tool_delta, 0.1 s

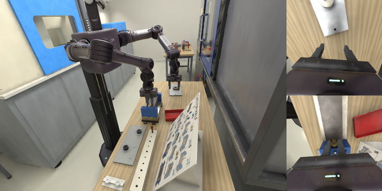R -7 506 771, 0 100 0, 97 0 -25, 21. L 208 529 1024, 0 100 0, 85 0 -53, 67. Base. Camera 624, -5 49 87, 99 10 0

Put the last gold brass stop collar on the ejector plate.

R500500500500500500513 L500500500500500500497 B500500500
